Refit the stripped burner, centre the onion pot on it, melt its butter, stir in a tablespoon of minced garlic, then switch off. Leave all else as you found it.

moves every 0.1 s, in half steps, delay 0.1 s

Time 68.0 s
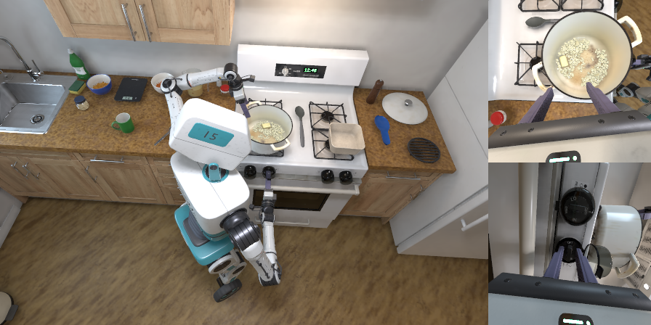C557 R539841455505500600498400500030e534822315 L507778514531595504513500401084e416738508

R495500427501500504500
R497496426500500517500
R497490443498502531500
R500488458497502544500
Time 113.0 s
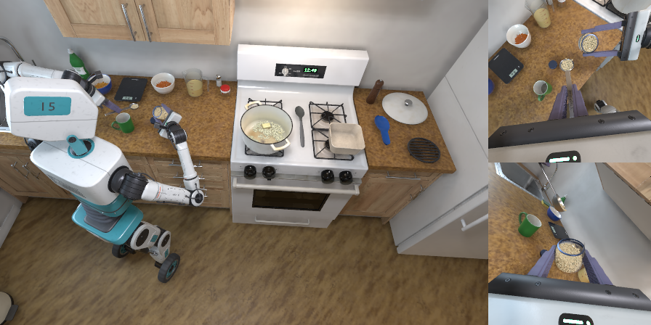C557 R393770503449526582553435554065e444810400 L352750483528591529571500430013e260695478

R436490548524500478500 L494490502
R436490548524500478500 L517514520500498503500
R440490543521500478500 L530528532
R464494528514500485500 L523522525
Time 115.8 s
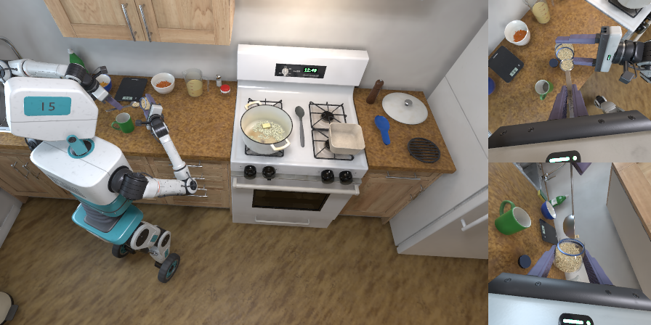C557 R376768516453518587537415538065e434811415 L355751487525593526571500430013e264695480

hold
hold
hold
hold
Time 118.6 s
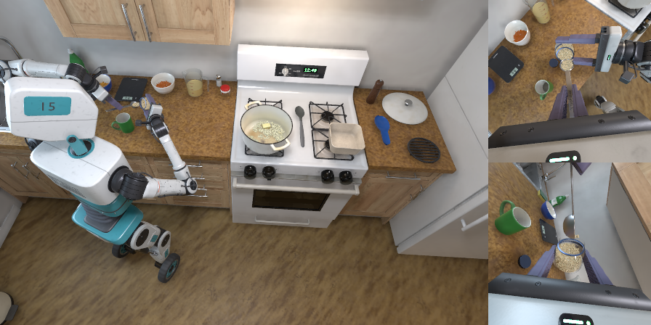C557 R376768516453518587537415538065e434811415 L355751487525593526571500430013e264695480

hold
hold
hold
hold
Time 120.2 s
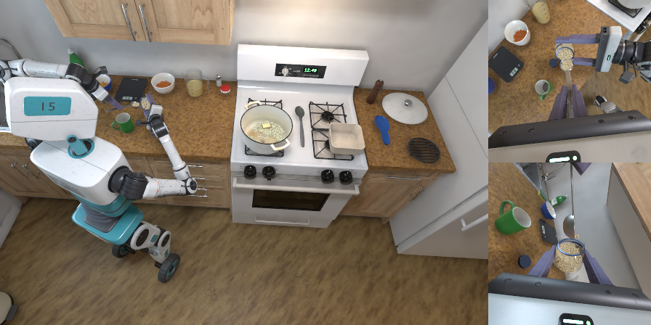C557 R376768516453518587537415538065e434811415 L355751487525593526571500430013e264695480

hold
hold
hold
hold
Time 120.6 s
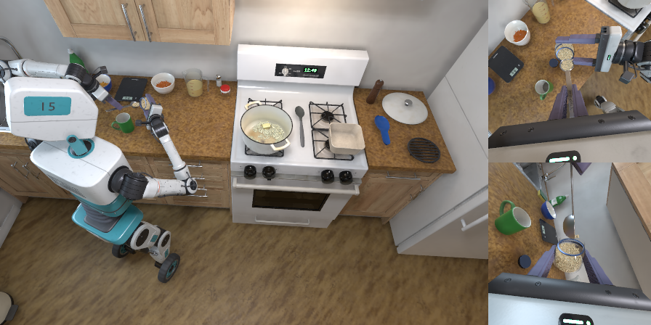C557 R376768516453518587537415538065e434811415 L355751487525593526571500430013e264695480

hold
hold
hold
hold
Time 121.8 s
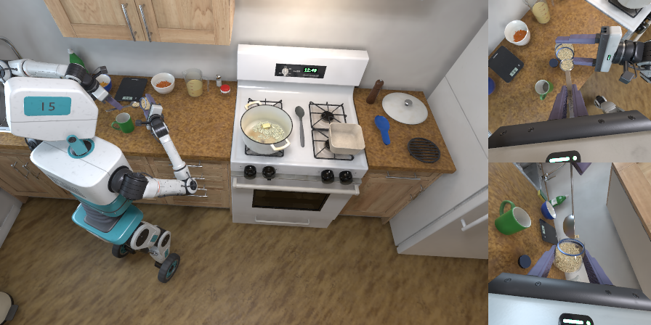C557 R376768516453518587537415538065e434811415 L355751487525593526571500430013e264695480

hold
hold
hold
hold
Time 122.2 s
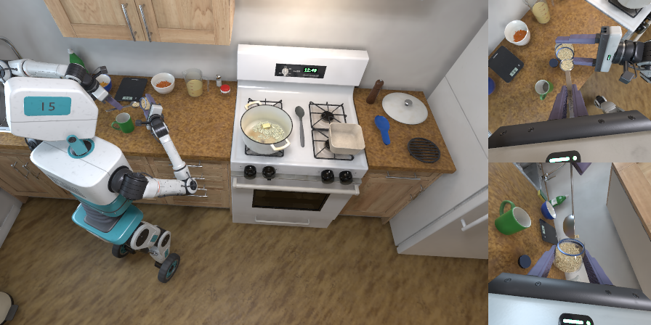C557 R376768516453518587537415538065e434811415 L355751487525593526571500430013e264695480

hold
hold
hold
hold
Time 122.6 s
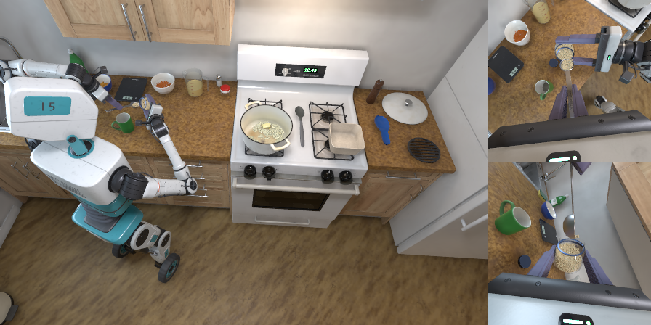C557 R376768516453518587537415538065e434811415 L355751487525593526571500430013e264695480

L509506509
L517510517
L521514522
L521516522
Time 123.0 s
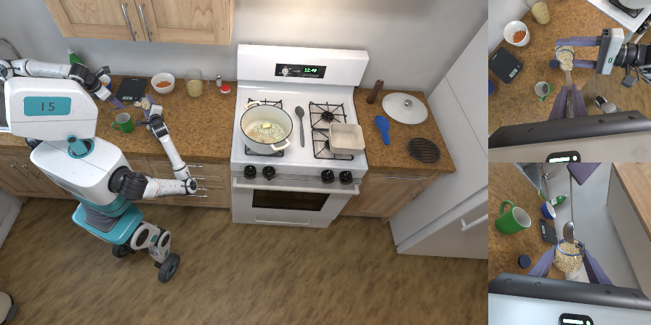C557 R376768516453518587537415538065e434811415 L357752490525593526571501430013e265696481

L521518522
L519516521
L516512516
L510508510
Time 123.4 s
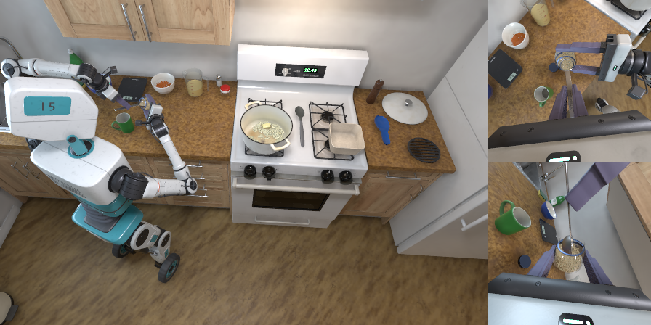C557 R376768516453518587537415538065e434811415 L361756494525593526571500430013e270697484

L507508507
L507508507
L509510509
L509510509
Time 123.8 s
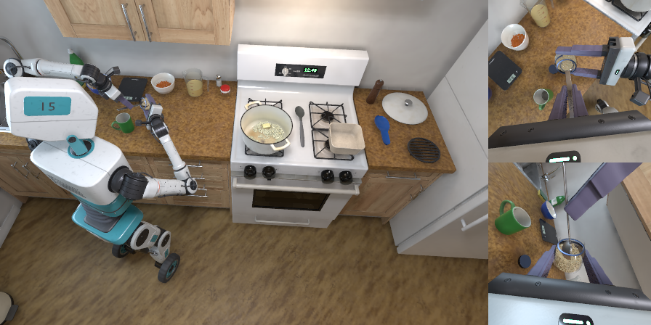C557 R376768516453518587537415538065e434811415 L363758496525593526571500430013e271697485

L509508509
L509508509
R498498497498500504500 L507504507497500502500
R498498497496498508500 L505498504495500503500
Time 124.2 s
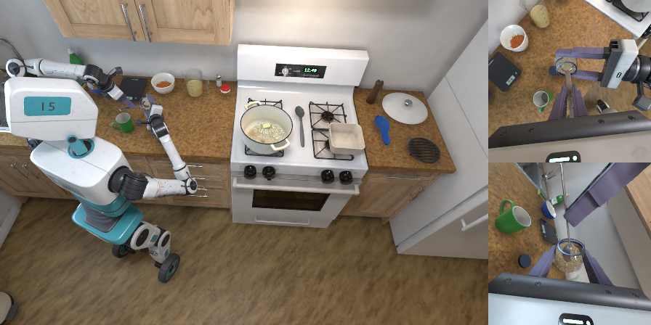C557 R376768516454519587537415538065e434811415 L365759498525593526571500430013e273698486

R498496497493498510500 L500494500495500503500
R498496497490500510500e490500510 L496494498
R496498498490500510500 L495492496498500501500
R496500498489500513500 L495490493500500503500
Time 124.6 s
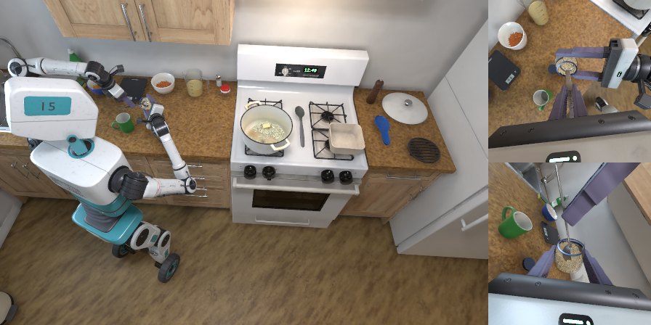C557 R376768516452521585542421544065e433811416 L365758498523595523571500430013e274698486

R500500497489500513500 L497490495500500503500
R502500499488500511500 L497490495498500501500
R499502498488500511500 L497488495498500501500
R497502500490500510500 L495488496e499492491
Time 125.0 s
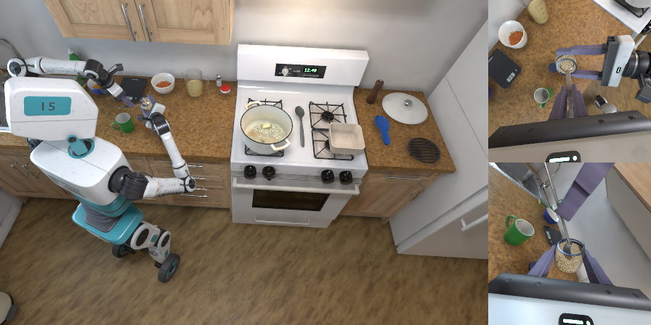C557 R375768515450524583549428550065e432811417 L364756497521595522571500429013e275697486

R500500500491500509500 L494492495503500498500e487494489
R502500499493500507500 L491496491507500493500e479498491
R499500498495500506500 L491496491509500491500e474498491
R497500500495500506500 L493496493509500491500e476498490
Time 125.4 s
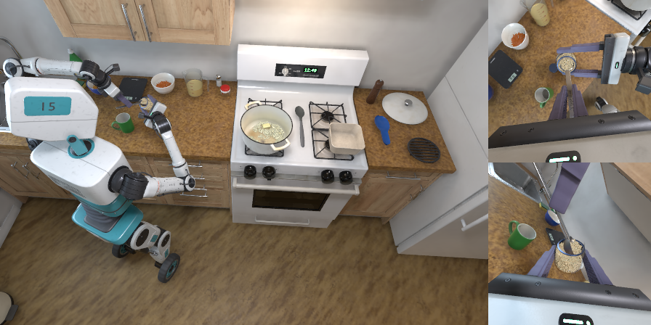C557 R375769515448526581554436555065e431810419 L362754495524594525571500430013e272696484

R500500500493500507500 L494496492507500493500
R500500500492500506500 L494496492509500491500
R499500498490500510500 L494494495511500487500
R498500497486500515500 L494494495512500486500
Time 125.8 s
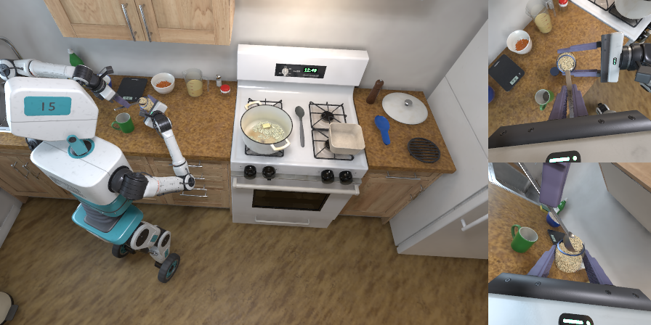C557 R375769515447528580557442558065e431810420 L361753494530590531571500430013e267696482

R498502497483500517500 L497494495514500485500
R499500498483500517500 L499494498515500487500
R499500498483500517500 L500494500515500487500
R499500498486502515500 L500494500514500485500
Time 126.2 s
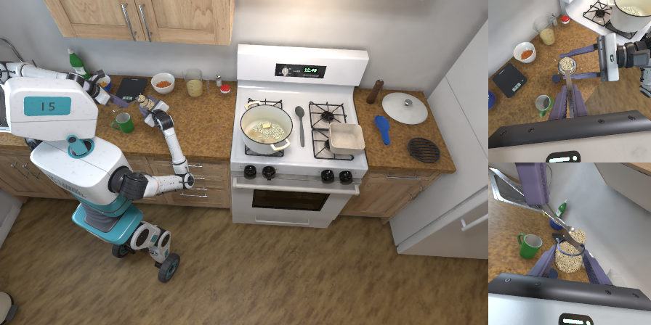C557 R375769515443530576563456564065e430809422 L360752493539583540571500430013e260697479

R499500498491502509500 Le487508502
R500500500497500502500
L501500502500500500500
hold
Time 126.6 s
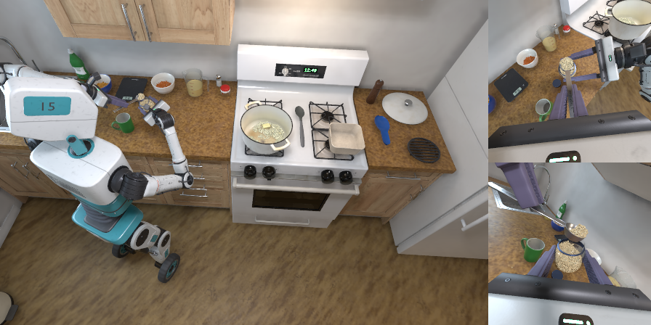C557 R374769515441532574566466567065e429809423 L360752493544578545571500430013e257698479

hold
hold
hold
hold
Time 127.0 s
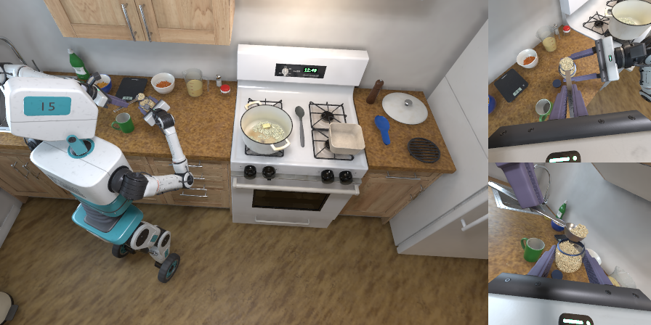C557 R375769515441532574566465567065e429809423 L360752493544578545571500430013e257698479

hold
hold
hold
hold
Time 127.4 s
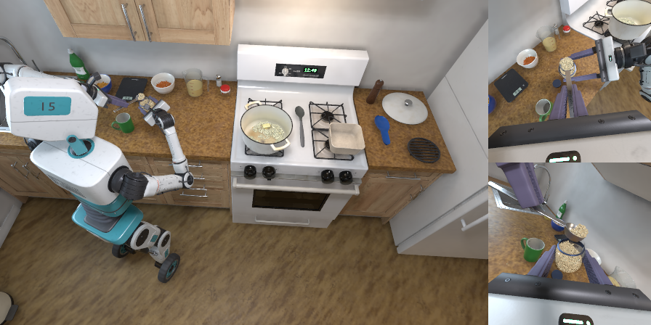C557 R375769515441532574566465567065e429809423 L360751493544578545571500430013e257698479

hold
hold
hold
hold
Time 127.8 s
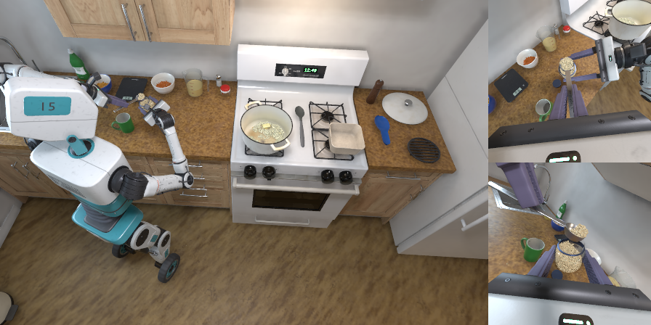C557 R375769515441532574566465567065e429809423 L360752493544578545571500430013e257698479

hold
hold
hold
hold
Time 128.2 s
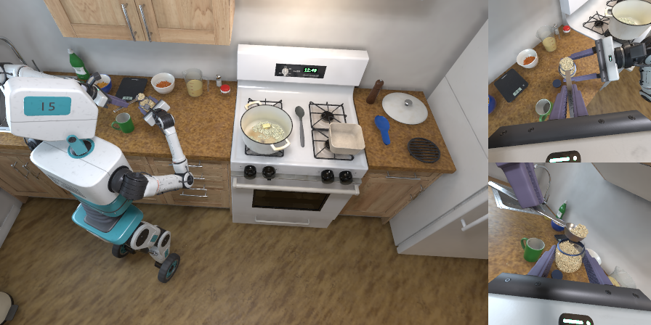C557 R375769515441532574566465567065e429809423 L360752493544578545571500430013e257698479

hold
hold
hold
hold
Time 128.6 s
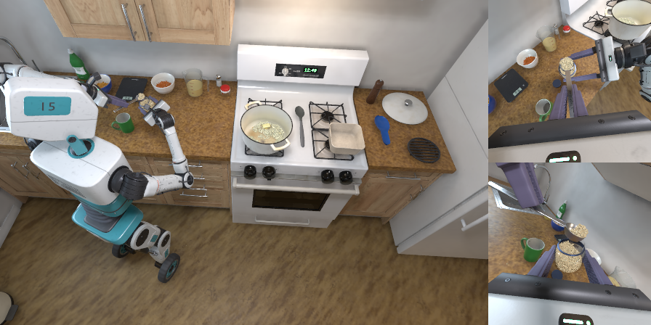C557 R375769515441532574566465567065e429809423 L360752493544578545571500430013e257698479

hold
hold
hold
hold
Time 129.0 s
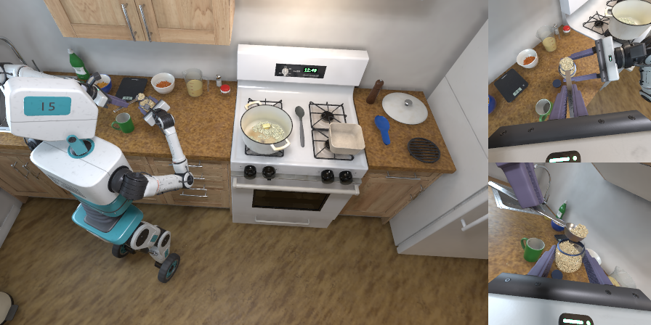C557 R375769515441532574566465567065e429809423 L360752493544578545571500430013e257698479

hold
hold
hold
hold
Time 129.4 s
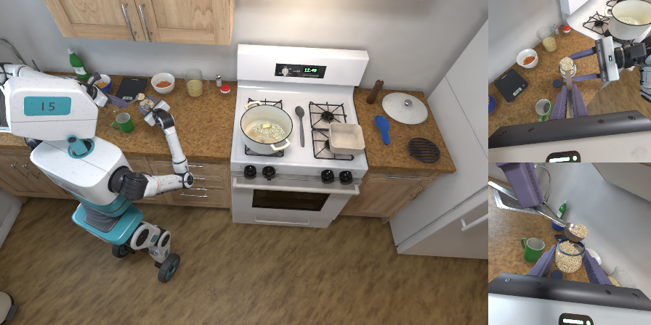C557 R375769515441532574566465567065e429809423 L360752493544578545571500430013e257698479

hold
hold
hold
hold
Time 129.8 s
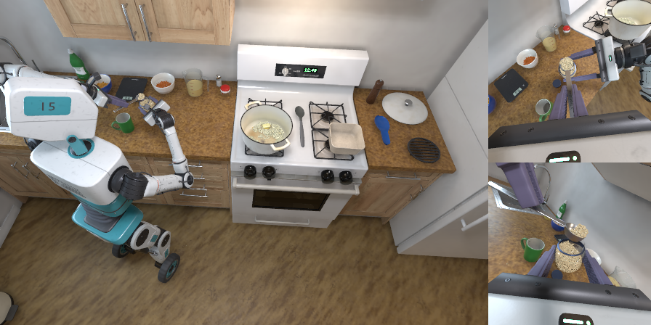C557 R375769515441532574566465567065e429809423 L360752493544578545571500430013e257698479

hold
hold
hold
hold
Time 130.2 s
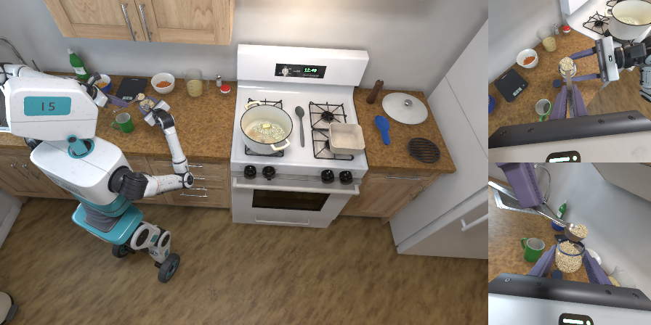C557 R375769515441532574566465567065e429809423 L360752493544578545571500430013e257698479

hold
hold
hold
hold
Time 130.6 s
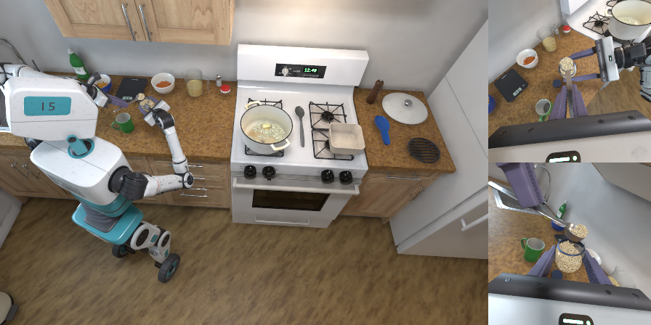C557 R375769515441532574566465567065e429809423 L360752493544578545571500430013e257698479

hold
hold
hold
hold
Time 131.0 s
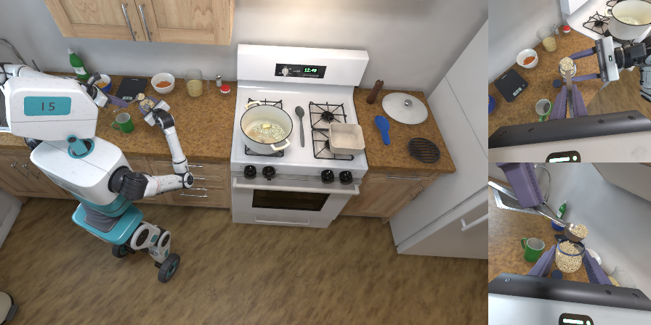C557 R375769515441532574566465567065e429809423 L360752493544578545571500430013e257698479

hold
hold
hold
hold
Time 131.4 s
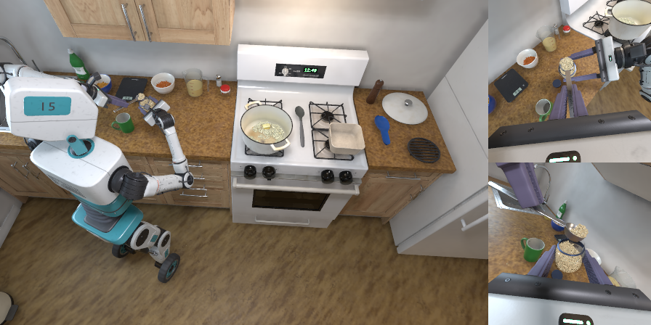C557 R375769515441532574566465567065e429809423 L360752493544578545571500430013e257698479

hold
hold
hold
hold
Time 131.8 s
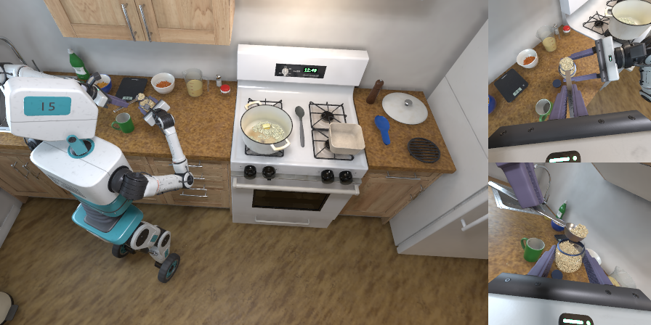C557 R375769515441532574566465567065e429809423 L360752493544578545571500430013e257698479

hold
hold
hold
hold
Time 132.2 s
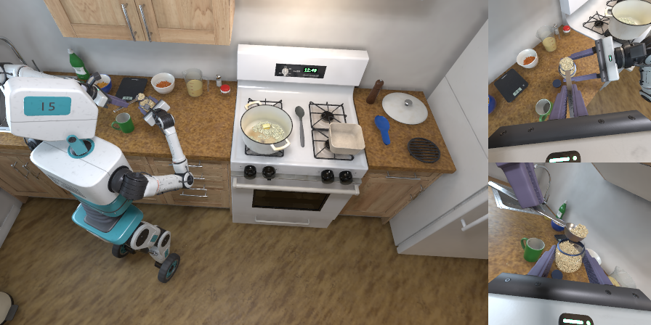C557 R375769515441532574566465567065e429809423 L360752493544578545571500430013e257698479

hold
hold
hold
hold
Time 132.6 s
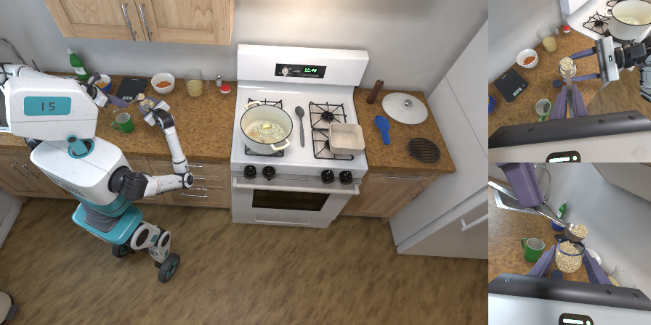C557 R375769515441532574566465567065e429809423 L360752493544578545571500430013e257698479

hold
hold
hold
hold
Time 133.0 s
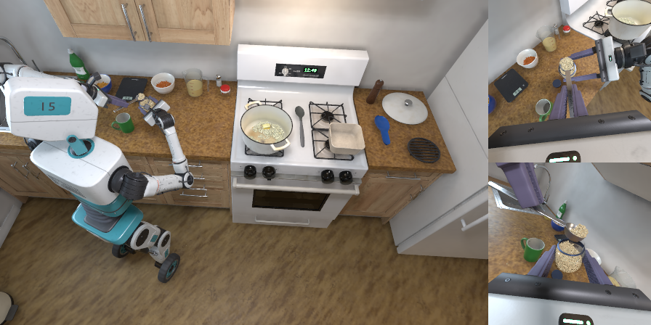C557 R375769515441532574566465567065e429809423 L360752493544578545571500430013e257698479

hold
hold
hold
hold
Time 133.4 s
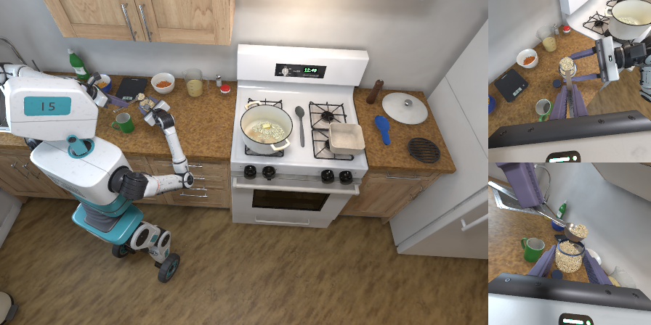C557 R375769515441532574566465567065e429809423 L360752493544578545571500430013e257698479

hold
hold
hold
hold
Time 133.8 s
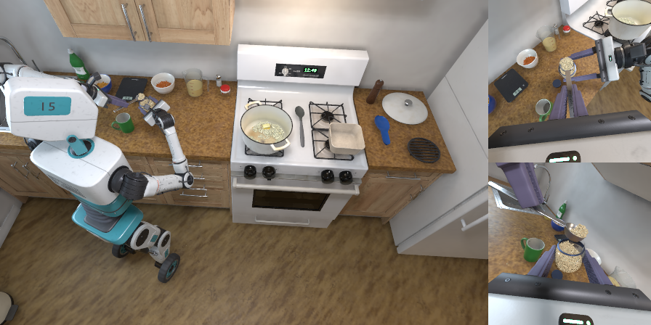C557 R375769515441532574566465567065e429809423 L360752493544578545571500430013e257698479

hold
hold
hold
hold
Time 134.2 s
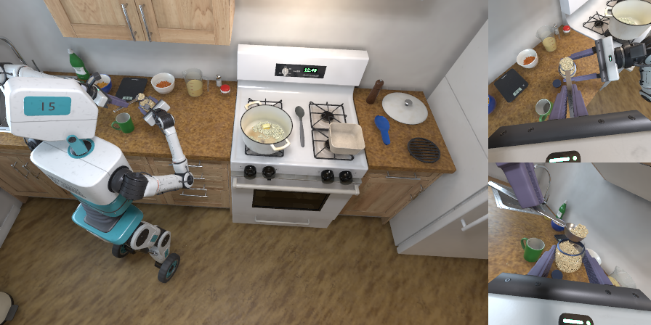C557 R375769515441532574566465567065e429809423 L360752493544578545571500430013e257698479

hold
hold
hold
hold
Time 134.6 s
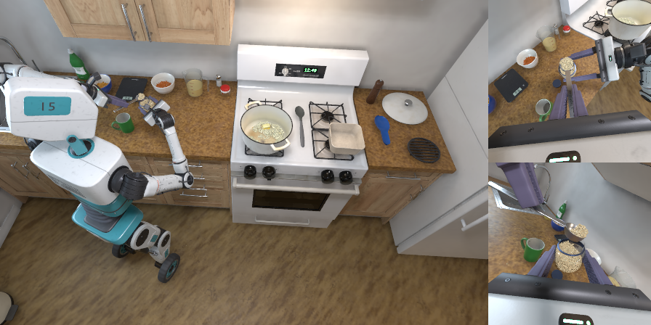C557 R375769515441532574566465567065e429809423 L360752493544578545571500430013e257698479

hold
hold
hold
hold
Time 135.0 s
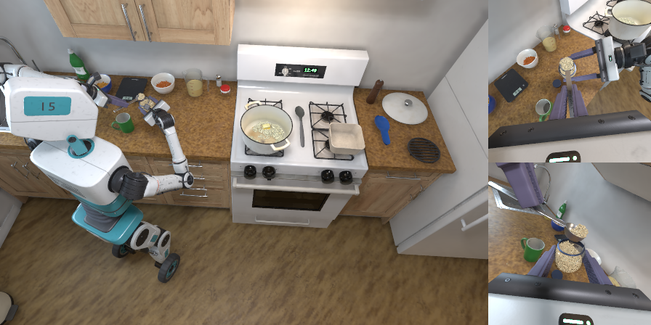C557 R375769515441532574566465567065e429809423 L360752493544578545571500430013e257698479

hold
hold
hold
hold
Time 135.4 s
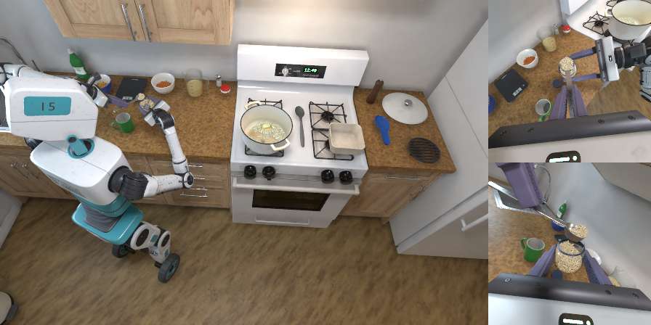C557 R375769515441532574566465567065e429809423 L360752493544578545571500430013e257698479

hold
hold
hold
hold
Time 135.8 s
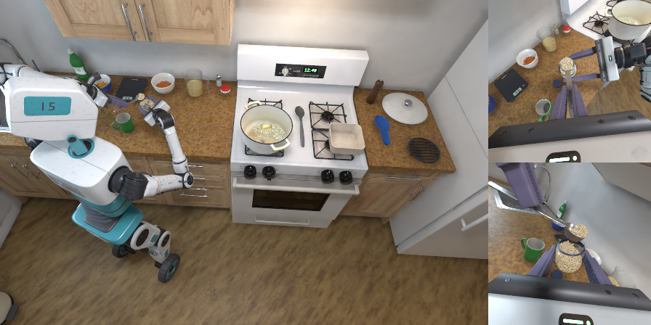C557 R375769515441532574566465567065e429809423 L360752493544578545571500430013e257698479

hold
hold
hold
hold
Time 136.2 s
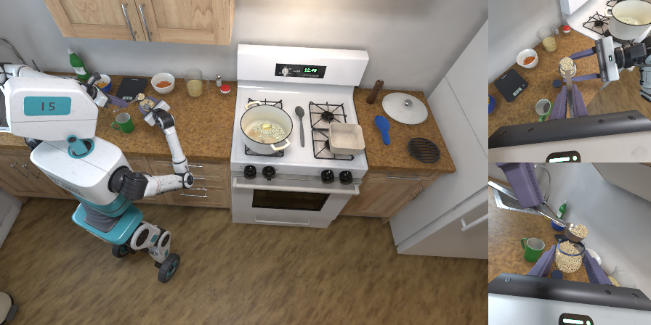C557 R375769515441532574566465567065e429809423 L360752493544578545571500430013e257698479

hold
hold
hold
hold
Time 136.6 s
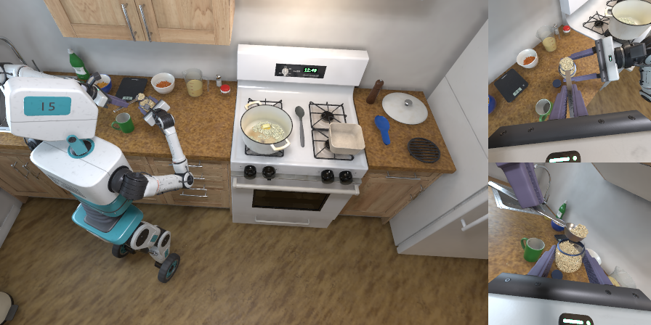C557 R375769515441532574566465567065e429809423 L360752493544578545571500430013e257698479

hold
hold
R499500498498500501500
R499500498495500503500 L500490497502500499500
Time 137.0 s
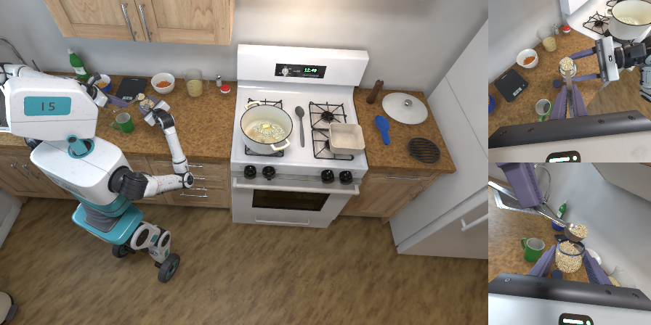C557 R375769515441532574566466567065e429809423 L360752493544578545571500430013e257698479

R499498498493500507500 L500482497503500498500
R499498498491500509500e490500507 L499476498505500497500
R505500497490500510500 L499476498e495506503
R531502478491500509500 L499484498502500499500e497506507
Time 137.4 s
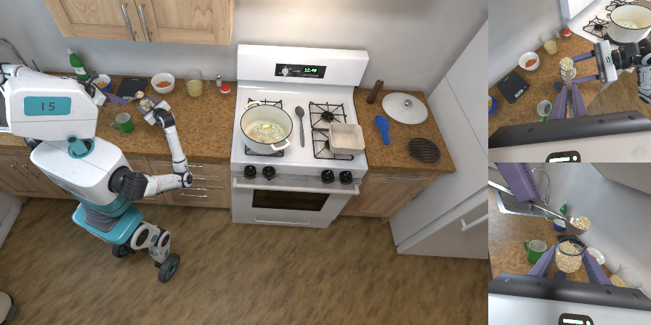C557 R374769514440533573567472568065e428809424 L360748493545576546571500430013e256697478

R562506456493500507500 L504500502502500499500e503504508
R577506446495500506500 L516532506503498498500e517506517
R577508446495500506500 L530562511503496498500
R576508448495500506500 L535574515502496496500
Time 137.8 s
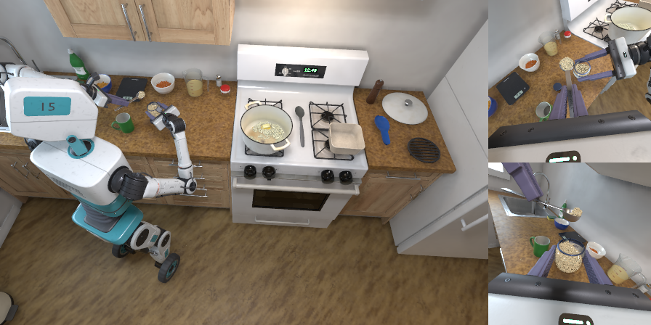C557 R388771505438533571569481570065e433810416 L363751494546574548572501430013e258699481

R576508448492500506500e529502450 L536576513504498495500
R575506447492498506500e525500455 L534574513505498497500
R575506447495498506500e525500453 L534574513503496498500
R578508447495500506500e525500453 L535574515502496496500
